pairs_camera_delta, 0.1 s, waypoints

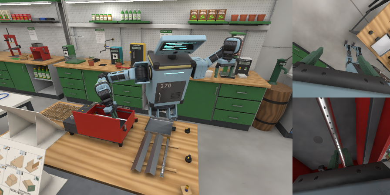R -232 159 1128, 30 86 41, 28 -49 83, 17. L 567 -163 1095, 0 89 46, -97 10 -20, 110. Base. Camera 1615, 0 -89 -46

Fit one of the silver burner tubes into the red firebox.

R: position x=+0 y=+2 z=+1 rotation rx=-0.1 ry=+0.7 rz=-0.2 grip=-17 | L: position x=+0 y=-1 z=+0 | base forward=+0 left=+0 turn_left=+0.0
